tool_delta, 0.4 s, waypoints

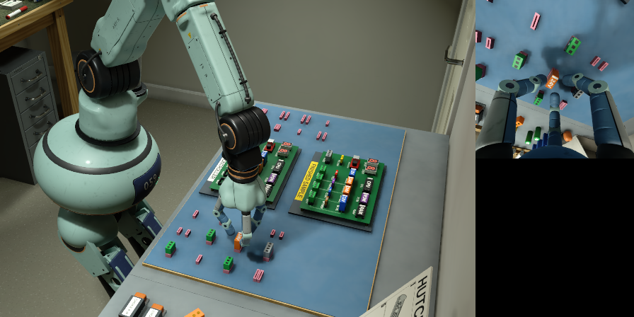R 13 767 851, -1 100 1, 94 1 -35, 30, tips 0 -23 146, 19 12 146, -20 12 146. Base. Camera 1684, 0 56 83, 100 -1 0

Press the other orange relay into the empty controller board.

R500500510500500500491t500506500i497498500m505497500 B500500500
